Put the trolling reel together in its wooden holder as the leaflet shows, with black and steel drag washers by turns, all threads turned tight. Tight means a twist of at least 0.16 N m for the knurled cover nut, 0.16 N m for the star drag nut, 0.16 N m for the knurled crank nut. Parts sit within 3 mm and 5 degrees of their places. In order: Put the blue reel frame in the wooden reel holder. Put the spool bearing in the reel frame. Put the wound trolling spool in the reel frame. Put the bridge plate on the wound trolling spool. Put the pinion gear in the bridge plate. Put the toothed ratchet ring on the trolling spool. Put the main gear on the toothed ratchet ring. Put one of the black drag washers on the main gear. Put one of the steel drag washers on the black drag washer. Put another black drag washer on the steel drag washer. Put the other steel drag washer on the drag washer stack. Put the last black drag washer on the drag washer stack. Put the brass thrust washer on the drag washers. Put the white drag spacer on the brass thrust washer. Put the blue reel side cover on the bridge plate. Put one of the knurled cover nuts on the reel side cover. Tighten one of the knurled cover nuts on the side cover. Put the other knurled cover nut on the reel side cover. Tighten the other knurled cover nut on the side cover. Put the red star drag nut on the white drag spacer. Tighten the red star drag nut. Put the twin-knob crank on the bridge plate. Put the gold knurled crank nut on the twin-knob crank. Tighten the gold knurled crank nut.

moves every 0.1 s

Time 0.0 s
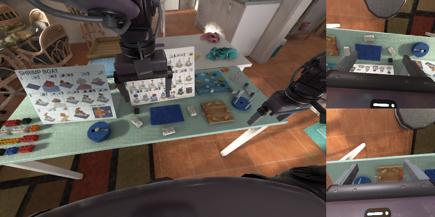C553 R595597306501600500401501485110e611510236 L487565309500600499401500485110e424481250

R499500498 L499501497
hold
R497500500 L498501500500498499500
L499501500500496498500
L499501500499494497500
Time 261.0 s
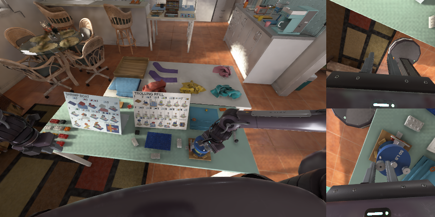C553 R564672308500600500457500590023e618557283 L377635291500600500598500520031e369551220

R499515499
R499514498
R500513498
R501511498
R501508499
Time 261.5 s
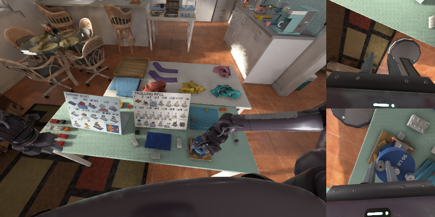C553 R564680307500600500457500590023e616560286 L377635291500600500598500520031e369551220

R500506499
R501504499
hold
hold
R501501499500524500500e498500503
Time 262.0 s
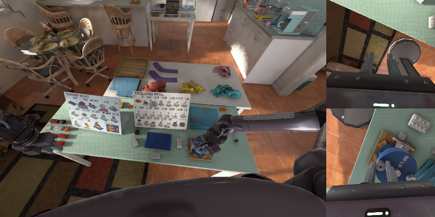C553 R564682308500600500461500592023e615561287 L377635291500600500598500520031e369551220

R501501499500548500500
R501501499500556500500
R501501499500557500500
R501501499500557500500
R501501499500558500500
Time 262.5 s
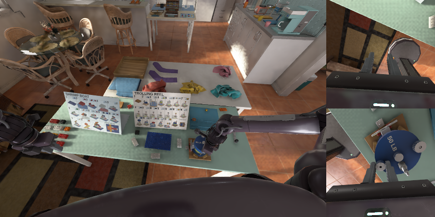C553 R564682308500600500560500580023e616563285 L377635291500600500598500520031e369551220

R501501499500558500500
R501501499501558500500e501503498
R500501499501557500500
R500501499500557501500
R500501499500558501500
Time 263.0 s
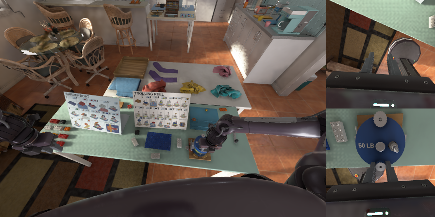C553 R564682308500600500599500484023e617565283 L377635291500600500598500520031e369551220

R500501499500558500500
R500501499500557500500e501503499
R500501499500557501500
R500501499500558501500
R500501499500558500500
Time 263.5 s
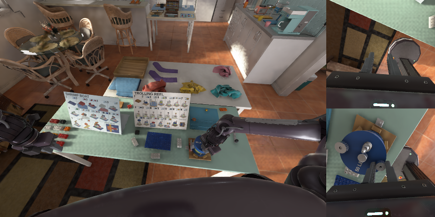C553 R564681308500600500533500406023e618567281 L377635291500600500598500520031e369551220

R500501499500558500500
R500501499500558501500e499502500
R500501499500557501500
R500501499500557500500
R500501499500558500500
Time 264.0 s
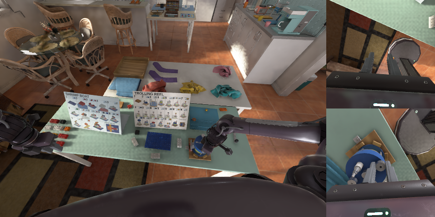C553 R564682308500600500432500426023e618569279 L377635291500600500598500520031e369551220

R500501499500558500500
R500501499501557500500
R500501499501557501500e500501499
R500501499500558501500
R500501499500554501510
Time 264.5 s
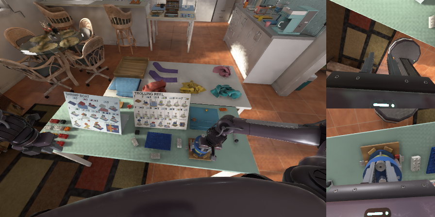C553 R564682308500600500403500524023e619570278 L377635291500600500598500520031e369551220

R500501499500533500508
R500501499500512500500
hold
hold
R501499500
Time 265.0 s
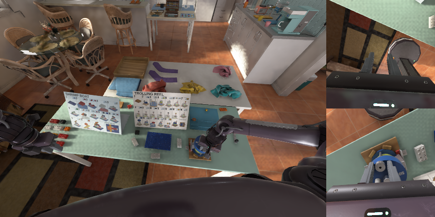C553 R564682307500600500410500543031e619571277 L377635291500600500598500520031e369551220

R501499499500496500500
R501499499500476500500
R501500499500455500500
R500500500500446500500
R500500499500444500500
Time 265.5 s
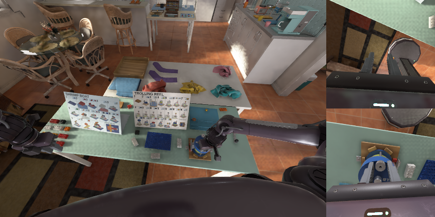C553 R563682308500600500403500478031e619571278 L377635291500600500598500520031e369551220

R501499499500443500500e498495506
R501499499500443500500
R500500499500444500500
R500500499500444500500
R501500499500444500500
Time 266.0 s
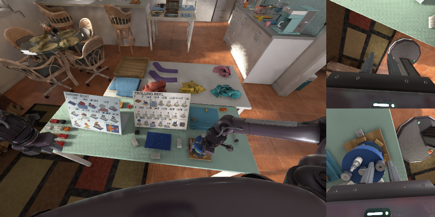C553 R564682308500600500473500404031e618569280 L377635291500600500598500520031e369551220

R501500499500443500500e498497505
R501500499500443500500
R500499500501444500500
R500499499501444500500e497495506
R501499499500444500500
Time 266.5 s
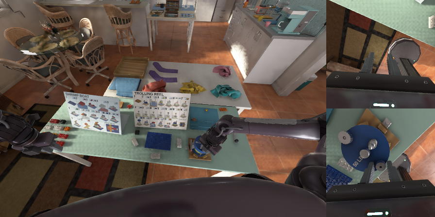C553 R563682307500600500572500430031e618567282 L377635291500600500598500520031e369551220

R501500499500443500500
R501500499500443500500
R501499499500444500500
R501499499501444500500
R500500499501443500500e497494507
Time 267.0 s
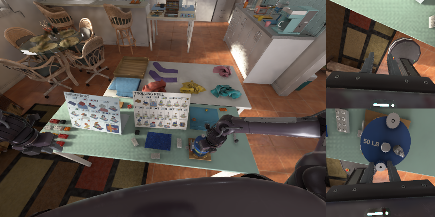C553 R564682307500600500596500529031e617565283 L377635291500600500598500520031e369551220

R500500499500443499500
R500499500500444500500
R501500499500448500488
R502500499500468500500
R501499499500488500500
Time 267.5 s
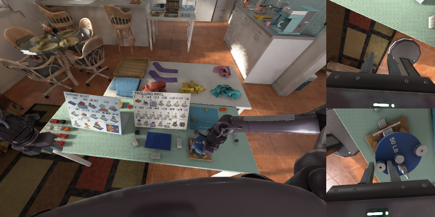C553 R564682308500600500543500590025e616563285 L377635291500600500598500520031e369551220

hold
hold
hold
R501500499500501500495
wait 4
R501500498
hold
R502500498
hold
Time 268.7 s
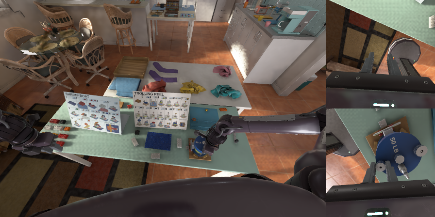C553 R564682307500600500543500590023e616563285 L377635291500600500598500520031e369551220

hold
R501500498500523500500
R501500498500547500500
R501500498500556500500e500504499
R501500498500556500500
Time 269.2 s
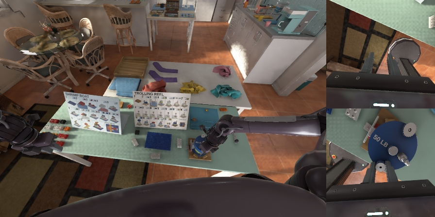C553 R564682307500600500590500544023e617564284 L377635291500600500598500520031e369551220

R501500498500557500500
R501500498500557500500
R501500498500556500500
R501500498500556500500e500503499
R501500498500557501500
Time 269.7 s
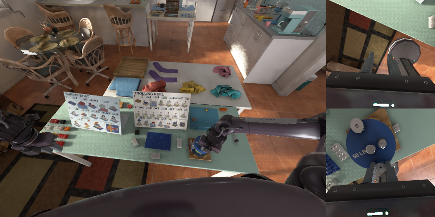C553 R564682307500600500582500442023e618566282 L377635291500600500598500520031e369551219

R501500498500557501500
R501500498500556500500
R501500498500556500500
R501500498500556500500e499503500
R500500498500556500500
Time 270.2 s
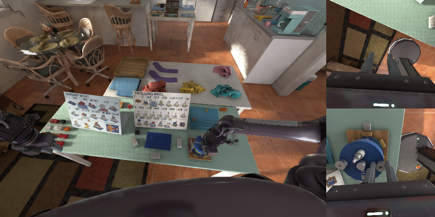C553 R564682307500600500489500401023e618568280 L377635291500600500598500520031e369551220

R500500498500557500500
R500500498500557501500
R501500498500556501500e499502500
R501500499500556500500
R501500499500556500500
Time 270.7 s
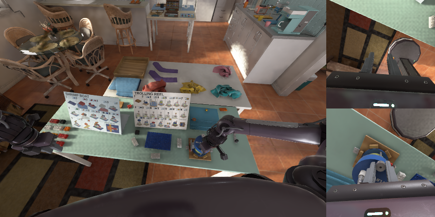C553 R564682307500600500407500462023e619569278 L377635291500600500598500520031e369551220

R501500499500557501500
R501500499500557501500
R501500499500553500510
R501500499500533500508
hold
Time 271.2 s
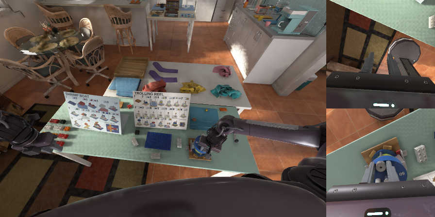C553 R564682307500600500410500543032e619572277 L377635291500600500598500520031e369551220

hold
R500500500500496500500
R500500499500477500500e498497505
R500499499500456500500
R500499500500446500500
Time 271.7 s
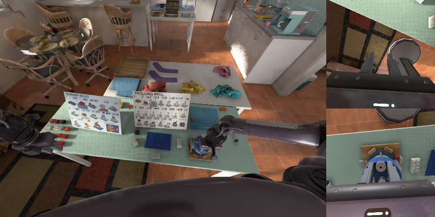C553 R564682307500600500401500510031e619571278 L377635291500600500598500520031e369551220

R500500499500444500500
R501500499500444500500
R501499499500444500500
R501500499500444500500e498496506
R500500499500444500500
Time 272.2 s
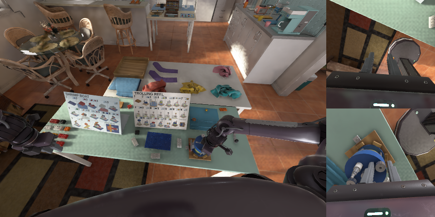C553 R564682307500600500452500412031e618569279 L377635291500600500598500520031e369551220

R500499499500444500500
R501499499500444500500
R501500499500445500500
R501500499500445500500e498495506
R500499500501444500500
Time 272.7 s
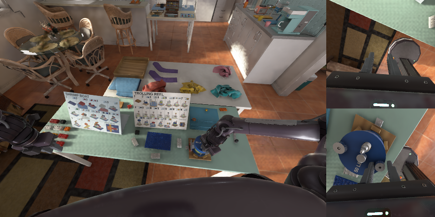C553 R564682307500600500552500415031e618567281 L377635291500600500598500520031e369551220

R500499500501444500500
R501500499500444500500
R501500498500444500500
R501500499500445500500e497495507
R501499499500445500500
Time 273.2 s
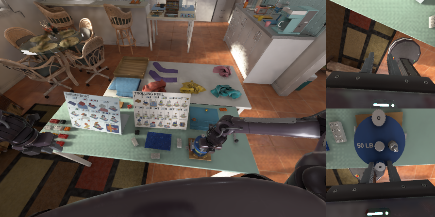C553 R564682307500600500600500504031e617565283 L377635291500600500598500520031e369551220

R501499500500444500500
R500500499500444500500
R500500499500444500500
R500499499501444500500e496496506
R501500498500445500500
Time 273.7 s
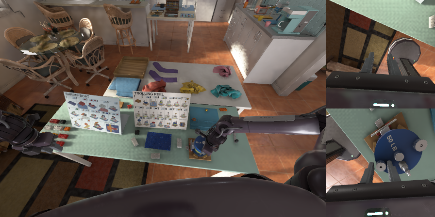C553 R564682307500600500545500589031e616563285 L377635291500600500598500520031e369551220

R501499499500445500500
R501499500500444500500
R501500499500448500488
R501500499500468500500
R501500499500489500500
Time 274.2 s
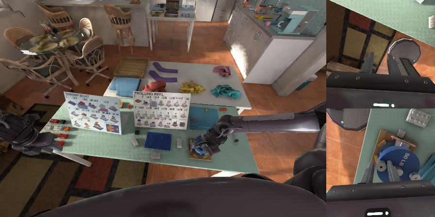C553 R564682307500600500467500594031e615561287 L377635291500600500598500520031e369551220

hold
hold
R501499498500500500500
hold
R501499498500500500495
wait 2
R501499498500523500500
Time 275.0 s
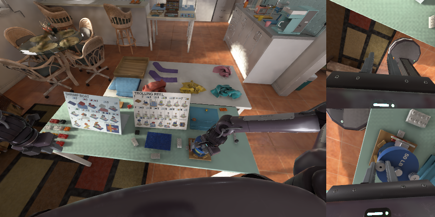C553 R564682307500600500471500596023e615561286 L377635291500600500598500520031e369551219

R501500498500547500500
R500500498500555500500
R500499498500556500500
R501500499500556500500
R501500499500556500500
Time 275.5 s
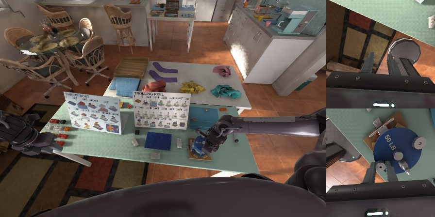C553 R564682307500600500568500574023e617564284 L377635291500600500598500520031e369551220

R501500499500556500500
R501500499501556500500
R501500499501556500500e501501499
R501500499500556501500
R501500499500555501500
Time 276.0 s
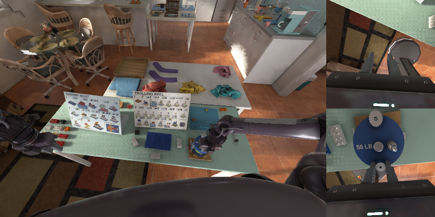C553 R564682307500600500597500477023e618566282 L377635291500600500598500520031e369551220

R501499499500555500500
R501500499500556500500
R501500499500556500500
R501500499500556500500
R501499499500556500500e500503499
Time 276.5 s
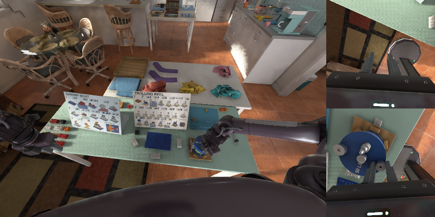C553 R564682307500600500528500404023e618569279 L377635291500600500598500519031e369551220

R501500499500556500500
R501500498500556500500
R501500498500556500500
R501500498500555500500e501501499
R501500498500555500500
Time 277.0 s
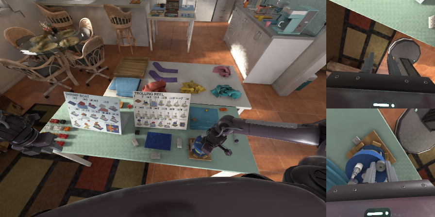C553 R564683307500600500430500428023e619570278 L377635291500600500598500520031e369551220

R501500498500556500500
R501500498500556501500
R501500498500556501500
R501500498500556500500e499503500
R501500498500552500510
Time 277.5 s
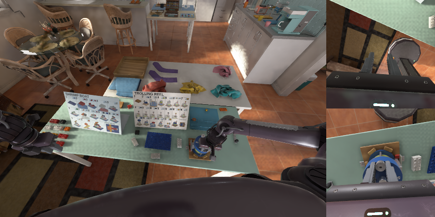C553 R564682307500600500403500525023e619572276 L377635291500600500598500520031e369551220

R501500498500532500508
R501500498500511500500
hold
hold
hold
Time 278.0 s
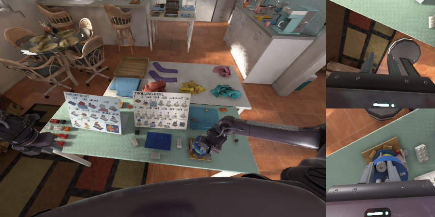C553 R564683307500600500410500543031e619572276 L377635291500600500598500520031e369551220

R500499500500496500500
R500499500500476500500
R500499499500455500500
R500500499500446500500e499496505
R500500499500445500500
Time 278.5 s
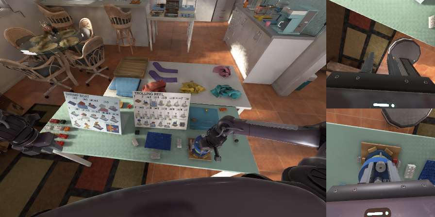C553 R564683307500600500402500478031e619572277 L377635291500600500598500520031e369551220

R501499500500444500500
R501499499500444500500
R501500499500444500500
R500500499500444500500e498496506
R500499500500445500500
